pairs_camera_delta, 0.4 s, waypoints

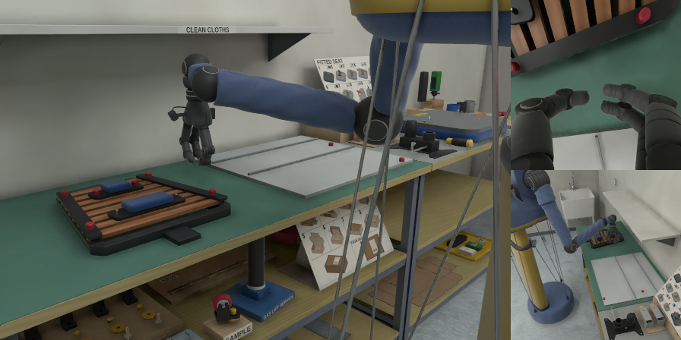R -160 -21 1345, -1 96 28, -50 -25 83, 18, tips 0 -22 159, 15 19 160, -15 19 160. Base. Camera 1199, 0 -96 -28

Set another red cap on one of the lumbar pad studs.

position x=+135 y=-14 z=+51 rotation rx=+0.2 ry=-6.6 rz=-2.5 grip=+1 thumb thumb_x=+0 thumb_y=+0 thumb_z=+0 index index_x=+0 index_y=+0 index_z=+0 middle middle_x=+0 middle_y=+0 middle_z=+0 | base forward=+0 left=+0 turn_left=+0.0
